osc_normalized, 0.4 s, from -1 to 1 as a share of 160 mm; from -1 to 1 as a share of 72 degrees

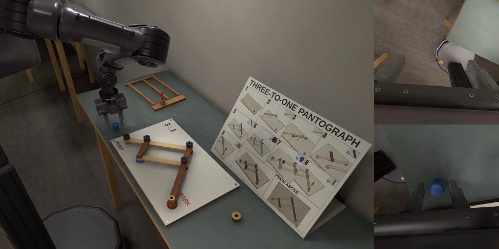R 313 -140 31, 0 1 -100, 90 -45 0, 43. L 429 293 354, 0 0 -100, 0 -100 0, 110. Base. Camera -227 -935 704, 63 50 -60, 61 -79 -1

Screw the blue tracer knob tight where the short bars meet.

[0.002, -0.001, 0.002, -0.002, 0.001, 0.001, 1.00, 0.000, 0.000, 0.000, 0.000, 0.000, 0.000, -1.00, 0.000, 0.000, 0.000]
